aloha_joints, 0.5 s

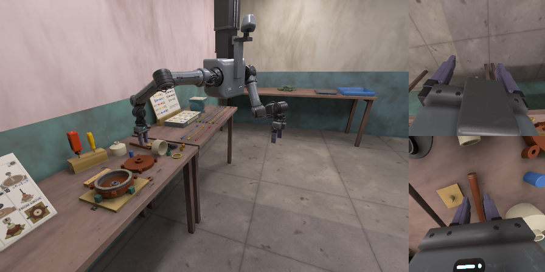R joints -30 97 -121 94 60 4 -104, -213 -634 852, 0 0 -100, 25 -97 0, 33. L joints 24 -10 -41 89 21 -115 25, 462 -44 873, 0 0 -100, 7 -100 0, 94. Torso joints 413. Base. Camera 928 -1187 1374, -65 66 -38, 72 70 -3
[0.426, -0.168, -0.711, 1.552, 0.370, -2.006, 0.444, 1.00, -0.521, 1.691, -2.108, 1.637, 1.055, 0.068, -1.820, 0.35, 0.413, 0.000, 0.000, 0.000]

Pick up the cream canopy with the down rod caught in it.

[0.426, -0.167, -0.711, 1.553, 0.370, -2.006, 0.444, 1.00, -0.506, 1.682, -2.080, 1.632, 1.018, 0.069, -1.828, 0.35, 0.413, 0.000, 0.000, 0.000]
